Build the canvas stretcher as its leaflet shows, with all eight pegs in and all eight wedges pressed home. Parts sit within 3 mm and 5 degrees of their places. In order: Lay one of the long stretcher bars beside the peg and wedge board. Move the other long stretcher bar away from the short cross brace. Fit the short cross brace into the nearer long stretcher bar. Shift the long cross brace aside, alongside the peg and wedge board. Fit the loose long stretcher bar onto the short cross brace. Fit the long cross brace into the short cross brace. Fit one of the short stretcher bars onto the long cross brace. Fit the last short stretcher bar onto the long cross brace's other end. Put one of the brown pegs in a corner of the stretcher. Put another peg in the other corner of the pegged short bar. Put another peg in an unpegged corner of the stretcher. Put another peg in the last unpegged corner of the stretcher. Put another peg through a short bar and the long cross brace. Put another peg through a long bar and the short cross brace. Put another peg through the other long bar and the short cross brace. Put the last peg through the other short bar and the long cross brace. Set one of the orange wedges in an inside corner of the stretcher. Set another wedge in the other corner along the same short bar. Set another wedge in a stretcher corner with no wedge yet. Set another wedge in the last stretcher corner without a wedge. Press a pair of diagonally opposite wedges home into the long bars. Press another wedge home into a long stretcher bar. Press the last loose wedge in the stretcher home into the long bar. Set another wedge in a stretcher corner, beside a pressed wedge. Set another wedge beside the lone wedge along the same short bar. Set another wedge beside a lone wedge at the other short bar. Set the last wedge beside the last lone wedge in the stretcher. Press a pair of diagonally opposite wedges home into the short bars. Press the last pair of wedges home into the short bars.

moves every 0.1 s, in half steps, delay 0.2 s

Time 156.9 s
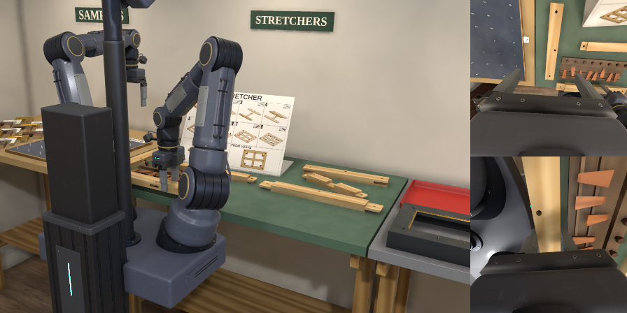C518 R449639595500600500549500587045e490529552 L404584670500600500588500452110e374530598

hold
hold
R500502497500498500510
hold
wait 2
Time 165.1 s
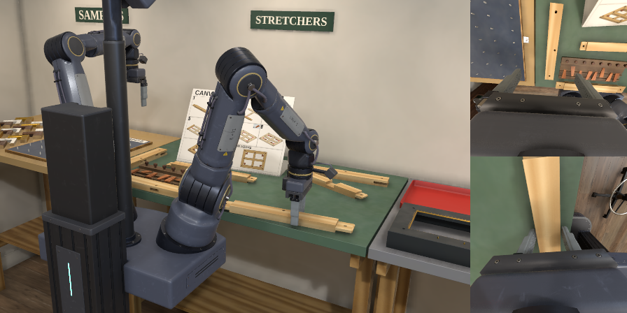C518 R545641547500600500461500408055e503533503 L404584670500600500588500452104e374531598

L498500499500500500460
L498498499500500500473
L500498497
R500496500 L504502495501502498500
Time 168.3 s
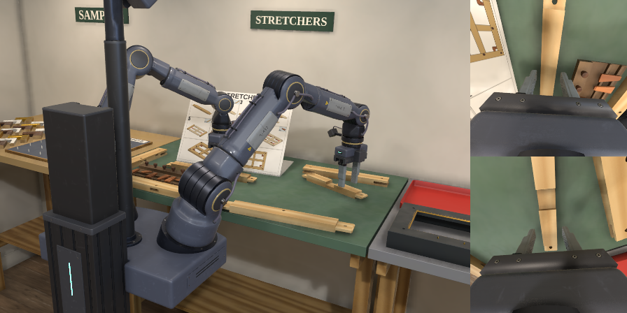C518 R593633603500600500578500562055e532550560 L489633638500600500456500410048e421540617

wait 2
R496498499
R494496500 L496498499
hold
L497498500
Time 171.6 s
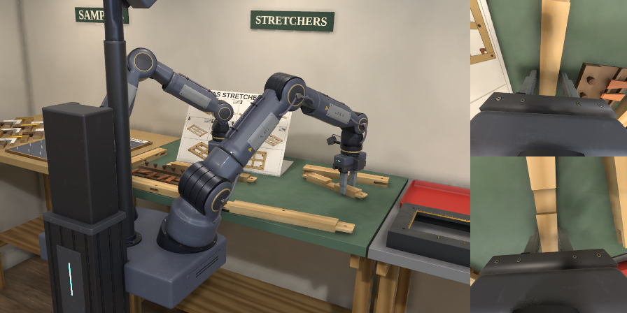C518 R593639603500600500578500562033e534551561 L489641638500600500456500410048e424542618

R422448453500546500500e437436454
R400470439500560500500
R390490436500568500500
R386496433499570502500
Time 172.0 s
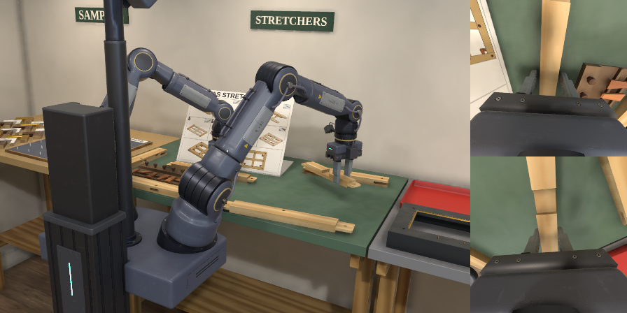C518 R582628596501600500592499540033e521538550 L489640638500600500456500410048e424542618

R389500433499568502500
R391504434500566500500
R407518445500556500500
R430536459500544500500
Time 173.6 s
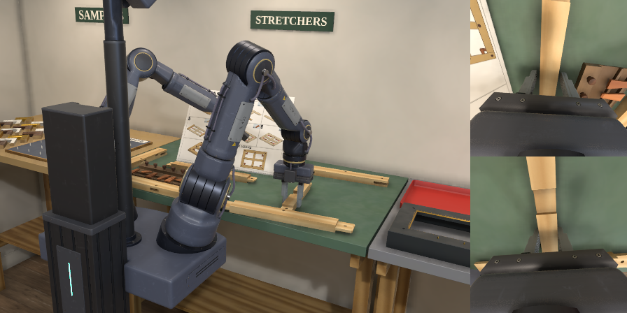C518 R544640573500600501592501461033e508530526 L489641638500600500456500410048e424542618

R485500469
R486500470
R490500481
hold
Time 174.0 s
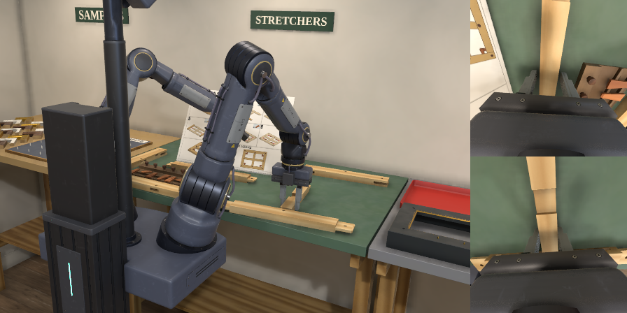C518 R542641568499600502592501461033e507531519 L489641638500600500456500410048e424542619

hold
R497500497500500500517 L498498499501500498460
L498498499501500498460
L497498497500500500460
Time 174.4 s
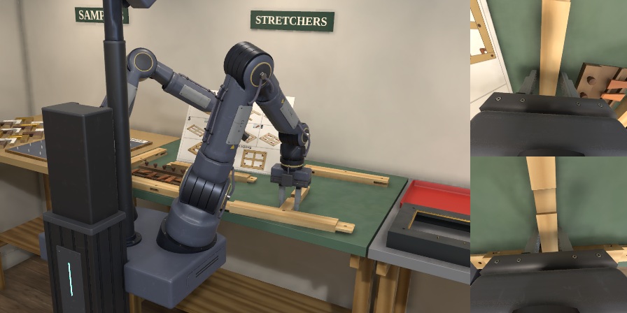C518 R542641567499600501592501461033e507531518 L489641638500600501456500410048e424542618

hold
hold
L497500500500500500466
R497494500 L497496500
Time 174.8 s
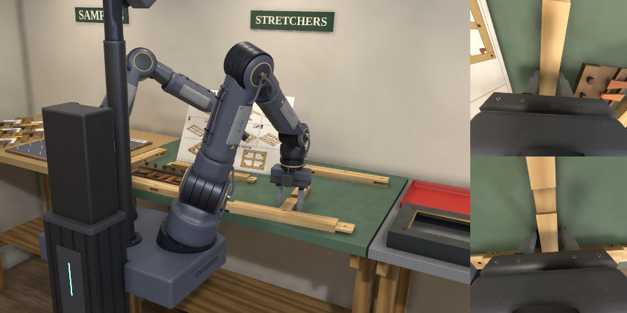C518 R542641567499600501592501461050e507531518 L489640638500600501456500410034e424542618

R497474500 L497478500
R499452502 L493456502
R504434508 L465442507
R510424519 L437444515
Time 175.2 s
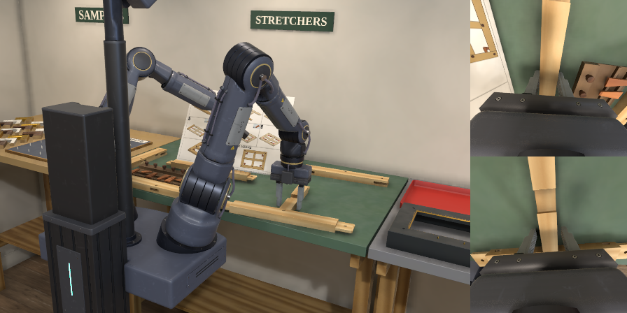C518 R542636567499600501592501461050e507531513 L488636638500600500456500410034e422541618

R511434527498500499500 L433490517
R511454527 L450542513
R509476518498500499500 L474550506
L492532501
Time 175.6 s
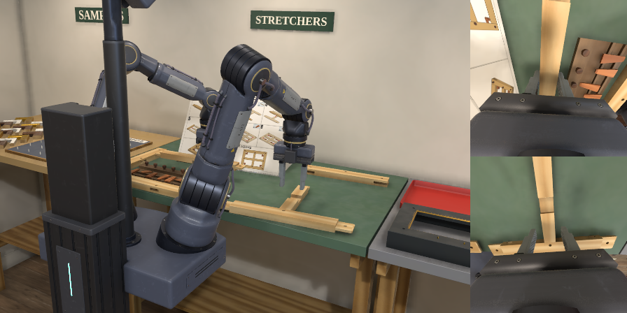C518 R544623571500600501592501461050e506532510 L477632641500600500456501410034e413537616

L497522497
L498518499
L497510500
hold
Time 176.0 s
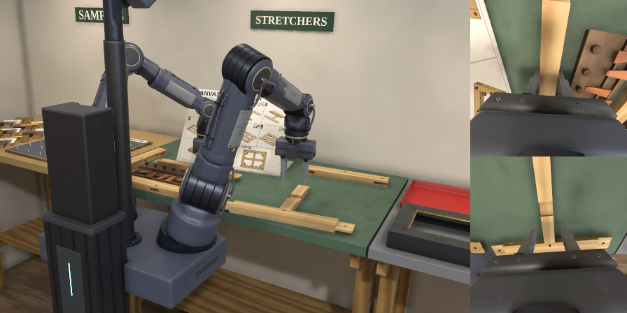C518 R545622572500600500592500461050e506532512 L476640642500600500456500410034e414539619

hold
L498500499
hold
hold
R500500500
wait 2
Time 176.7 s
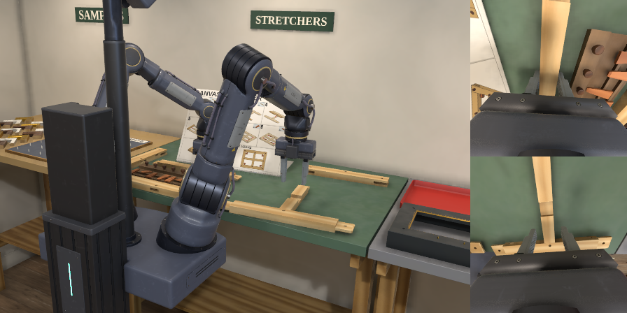C518 R545622573500600500592500461050e506531512 L476641642500600500456500410034e414539619

hold
R497498497500500500503 L498502499500500500517
hold
hold
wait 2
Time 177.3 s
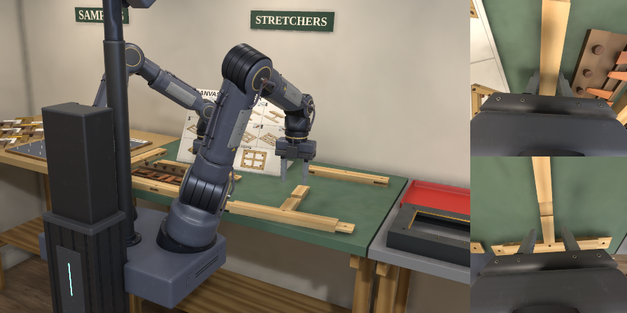C518 R545622572500600500592500461053e506531512 L476641642500600500456500410034e414539619

hold
R479500503497510500500 L497486500
R446502512497528500500 L497464500
R409504520496544502500 L485448506
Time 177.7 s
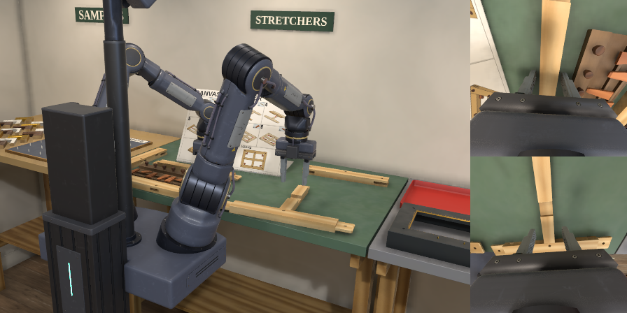C518 R545622572500600500592500460053e506532512 L476641642500600500456500410051e414539619

R387504525497554503500 L460440513
R376504529496562505500 L431448526
R373504529496564505500 L408468535
R371506529498564506500 L396482540
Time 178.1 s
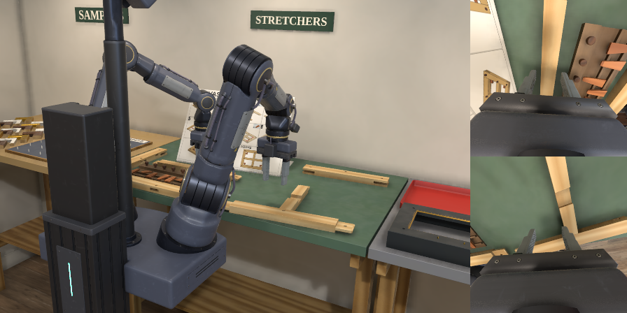C518 R524623577498600497572500431053e507532511 L470630644500600501456501410051e404535616

R369508531499564507500 L393488543
R369508531499564507500 L391490542
R369506531501564508500 L391490542
R371506529501564508500 L394490542
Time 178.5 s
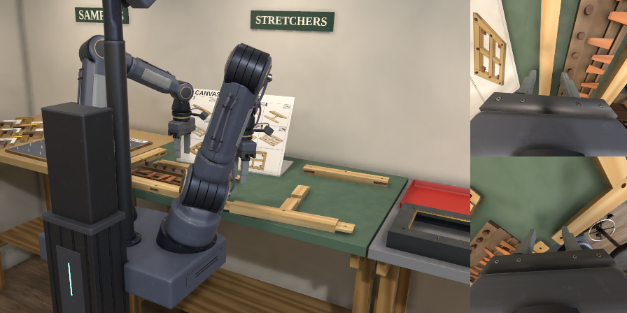C518 R497625584493600497532500405053e507530518 L447626653500600500456500410051e388533612

R372506531501564508500 L396490540
R375508533502562510500 L393490540
R380512530504560508500e454490555 L393488540
R398520524504550508500 L405490535
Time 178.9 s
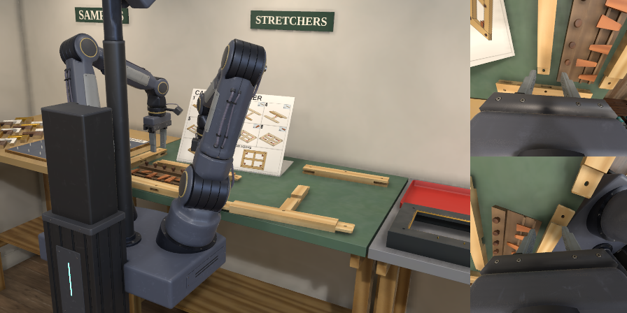C518 R469626591488599502485500401053e502528530 L424624663500600500456500410051e378532607

R424530519503538505500 L423492529500500500500
R457528514502522504500 L453494518
R482514506 L481496507
R497502500502502501500
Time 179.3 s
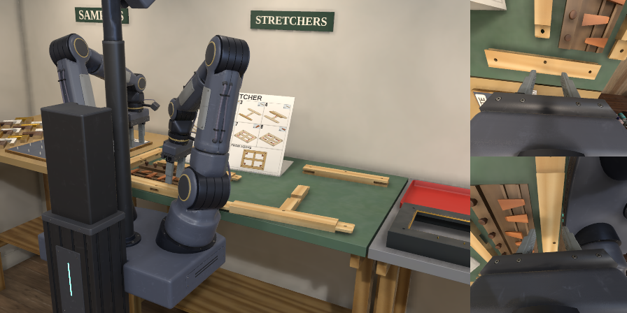C518 R451631595486599507455500411053e494527538 L407622669501600500456500410051e375532605

hold
hold
hold
L503498497
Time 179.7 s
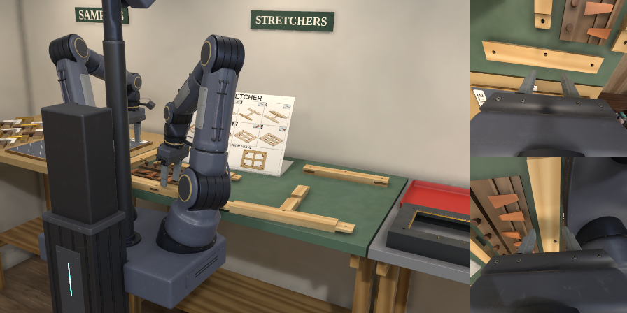C518 R449633596485599508452500412053e492527540 L404622671500600500456500410051e375532605

R503500497 L504498495
L504498495
hold
hold
hold
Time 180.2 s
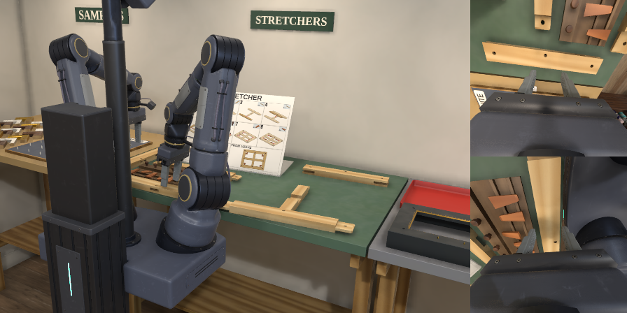C518 R450633596485599508452500412053e492527540 L405622670500600500456500410051e375532605

R500502494502502501500
R500510494
R500528494
R501544496
R501532496
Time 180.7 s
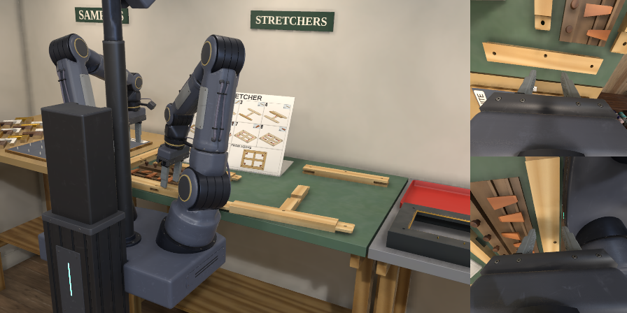C518 R449635596485598509451500413053e491527541 L405622670500600500456500410051e375532605

hold
hold
hold
R500498500500500500460
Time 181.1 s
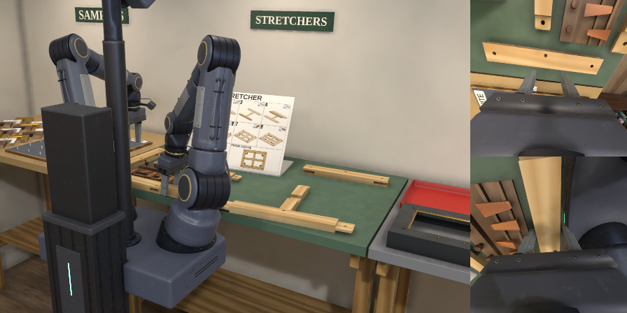C518 R450640595485598509451500413053e490527544 L405622670500600500456500410051e375532605

R500498500500500500460
R500500497500500500460
hold
R500498497500500500460
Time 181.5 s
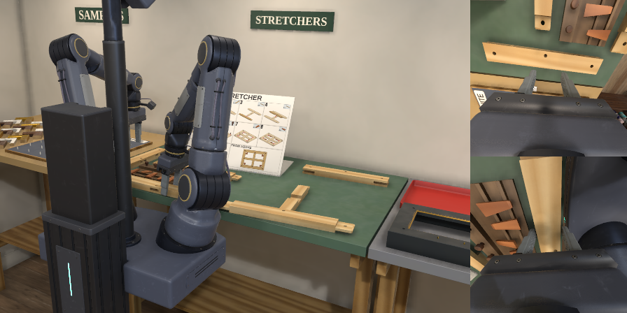C518 R449640596485598509451500413053e490527544 L405622670500600500456500410051e375532605

R500498497500500500490
R500488497500500500490
R501468498502500501490
R518448500
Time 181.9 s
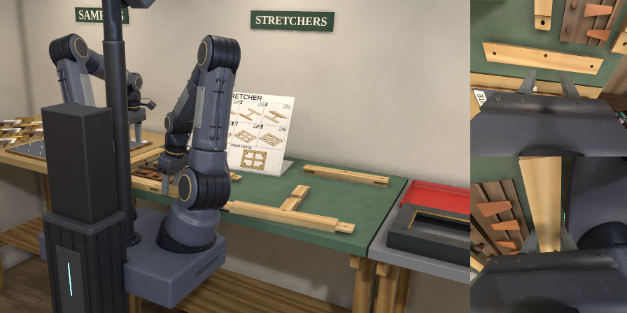C518 R449640595485598508451500413045e490527544 L405622670500600500456500410051e375532605

R551440504500498500500
R585452511
R609474513500498500500
R623490515501496498500
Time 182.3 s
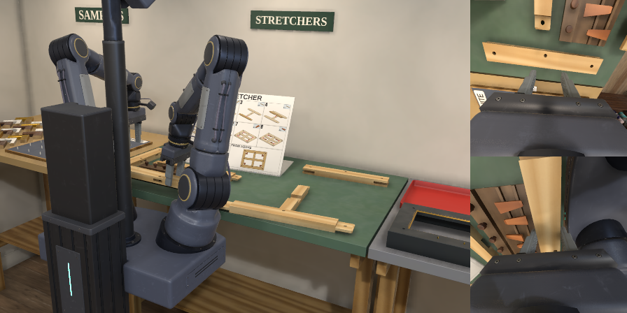C518 R457629596484598508452500412045e498528534 L405622670500600500456500410051e375532605

R629496515501496498500
R626498515
R626500515500498500500
R625500514500496500500
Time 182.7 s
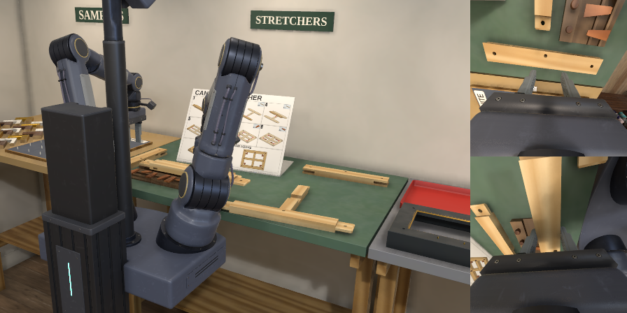C518 R483627600484598508454500411045e504529529 L405622670500600500456500410051e375532605

R626500515
R625500516500496497500
R628500516
R628500516500496500500
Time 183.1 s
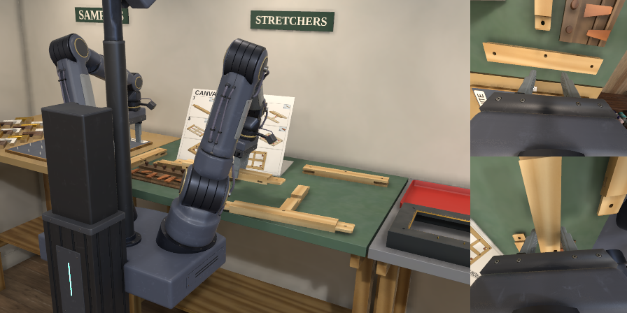C518 R511627604483598508456500410045e507530534 L405622670500600500456500410051e375532605

R626500515
R623500515500498500500
R623498515501496498500
R623500515
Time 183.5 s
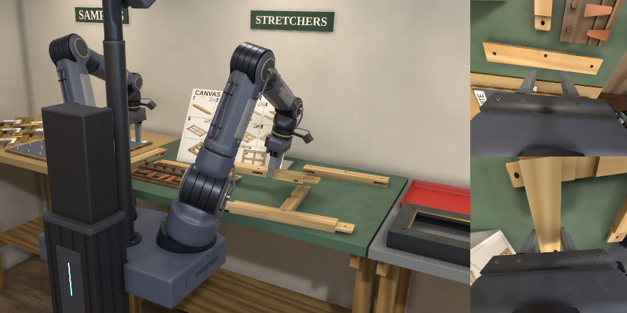C518 R535627607483598507458500409045e512532543 L405622670500600500456500410051e375532605

R615506516501498498500
R599518513500498500500
R574536508500498500500
R547546506
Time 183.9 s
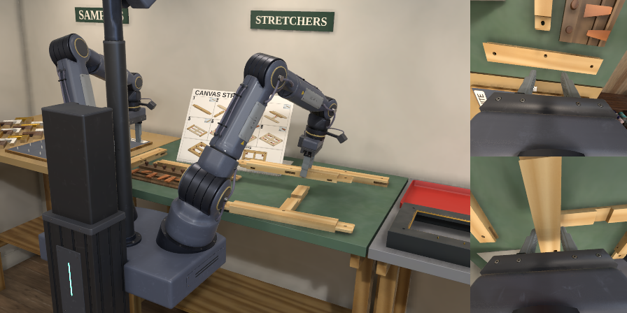C518 R565628611484598507461500408045e524543558 L405622670500600500456500410051e375532605

R517546501
R500532500
hold
hold
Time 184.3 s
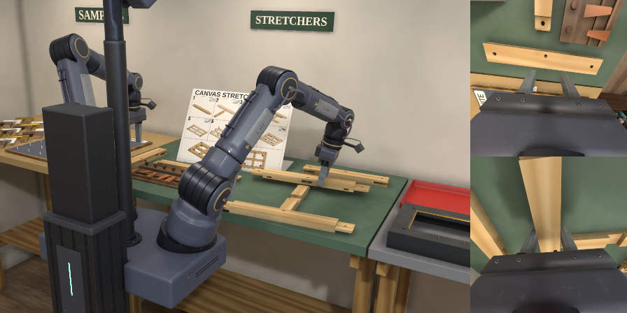C518 R574638612484598506461500408045e529548562 L405622670500600500456500410051e374532605

R498498499
R498498499
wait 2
R496496499
hold
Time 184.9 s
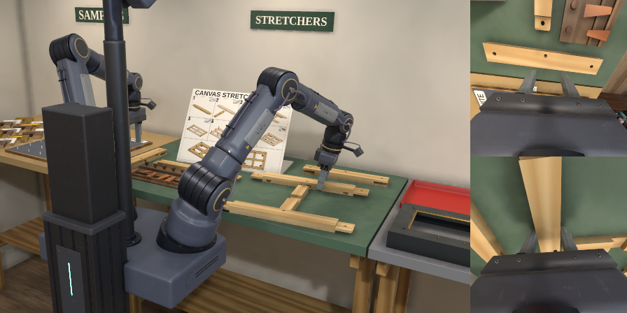C518 R574639612484598507461500408045e529548562 L405622670500600500456500410051e375532605

hold
hold
R498502496
R496504492
R491502482
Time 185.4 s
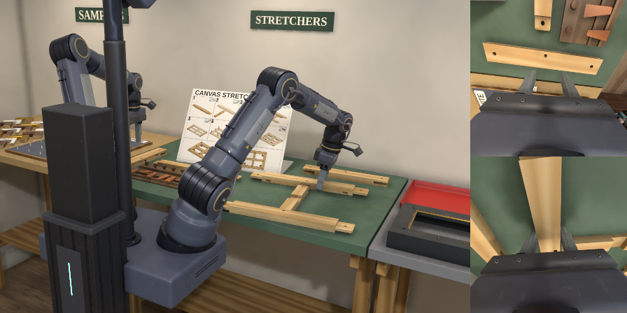C518 R573639612484598507461500408045e529548562 L405622670500600500456500410051e375532605

R486500473
R486500467
R487500468
R491498479
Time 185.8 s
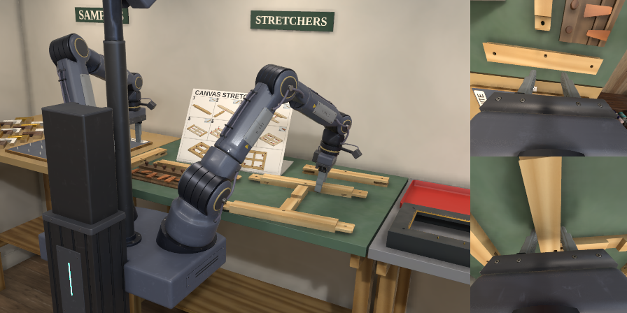C518 R571640607484598507461500408045e527545559 L405622670500600500456500410051e375532605

hold
hold
hold
R498500499500500500510
hold
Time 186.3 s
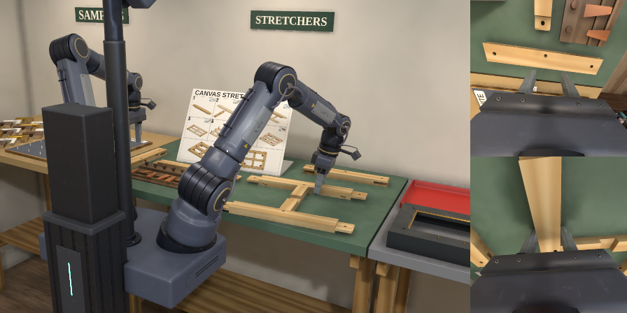C518 R570640605484598507461500408045e527544557 L405622670500600500456500410051e375532605

hold
hold
R501486498
R501466498
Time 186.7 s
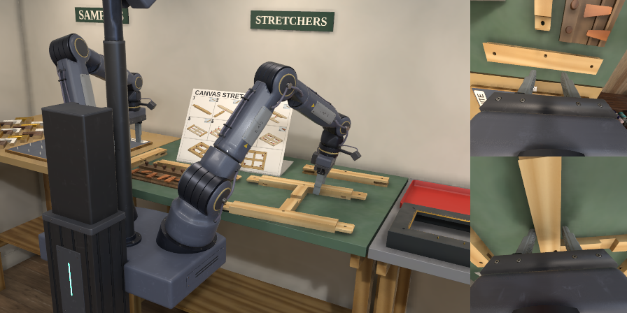C518 R570640605484598507461500408055e527544557 L405622670500600500456500410051e375532605

R483450504
R456442515500502497500
R427450527498502496500
R406472534498502496500
